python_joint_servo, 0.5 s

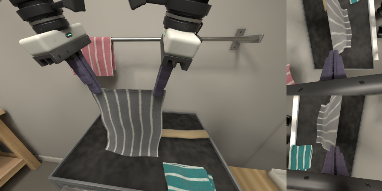R joints 130 11 -85 83 115 -90 -22, 426 50 1272, 27 21 -94, 94 14 30, 2. L joints 138 58 -90 107 117 -102 -28, 396 246 1271, 31 -13 -94, -95 -14 -30, 2. Torso joints 402. Base. Head 15 28. Camera 158 24 1399, 85 23 -47, 26 -97 0
right.servo_j([2.263, 0.200, -1.486, 1.457, 2.012, -1.563, -0.391])
right.gripper.move(0.002)
left.servo_j([2.404, 1.012, -1.578, 1.872, 2.049, -1.786, -0.485])
left.gripper.move(0.002)
torso.move(0.402)
base.move(0.000, 0.000, 0.000)
head.move(0.263, 0.488)

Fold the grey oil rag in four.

right.servo_j([2.178, 0.206, -1.549, 1.495, 1.864, -1.438, -0.406])
right.gripper.move(0.003)
left.servo_j([2.318, 1.060, -1.642, 1.935, 1.885, -1.627, -0.539])
left.gripper.move(0.003)
